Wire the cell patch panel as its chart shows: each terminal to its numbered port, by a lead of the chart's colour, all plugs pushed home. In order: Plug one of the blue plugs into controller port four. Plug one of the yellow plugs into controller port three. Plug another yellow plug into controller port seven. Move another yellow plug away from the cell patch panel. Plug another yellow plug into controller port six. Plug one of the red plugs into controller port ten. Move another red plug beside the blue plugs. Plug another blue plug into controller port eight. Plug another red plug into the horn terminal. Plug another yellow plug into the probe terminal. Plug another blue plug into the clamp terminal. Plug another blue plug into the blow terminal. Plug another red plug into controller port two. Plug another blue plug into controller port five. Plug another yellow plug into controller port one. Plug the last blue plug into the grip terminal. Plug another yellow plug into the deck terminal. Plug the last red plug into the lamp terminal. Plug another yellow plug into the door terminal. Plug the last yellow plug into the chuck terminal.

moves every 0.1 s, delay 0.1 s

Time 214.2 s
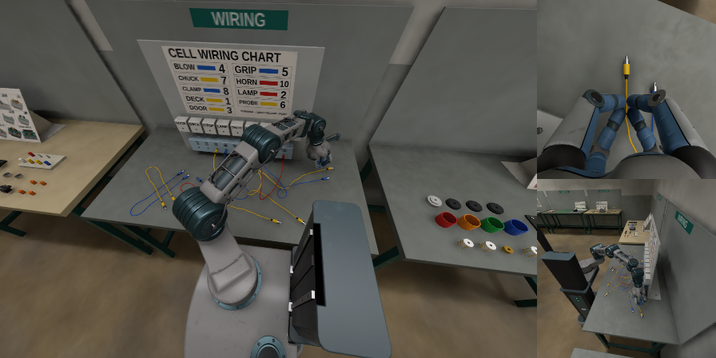C551 R564666410533594508451524416010t500486657i514500657m500514657r486500657e491589357 E417552

R499500500500500500500
hold
hold
R508498501501500496500
R517497503502500491500
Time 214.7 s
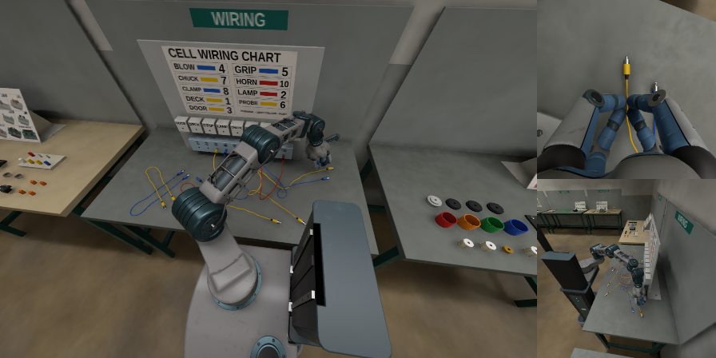C551 R564666410534594508451525417010t500486657i514500657m500514657r486500657e491589357 E417552

R527500506503500486500
R531506508503501483500t500494500i507500500m500506500r494500500e500520507
R528515507503501484500t500492500i509500500m500508500r492500500
R521521506502500488500t500495500i505500500m500505500r495500500
R512520503502500493500t500495500i505500500m500506500r494500500
